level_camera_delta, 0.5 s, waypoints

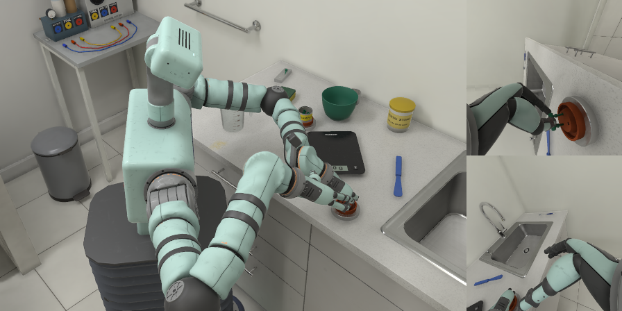R 185 735 771, 42 54 73, 72 30 -63, 81, tips 13 -10 103, 18 89 104, 3 90 105. L 288 970 967, 44 80 42, -72 3 70, 2, tips 13 -28 104, 14 -47 106, 6 -37 58. Base. Camera 1031, -2 64 77, 100 4 0

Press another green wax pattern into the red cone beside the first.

R500500500 L500506501500500500498t501497499i500504499m500500501 B500500500
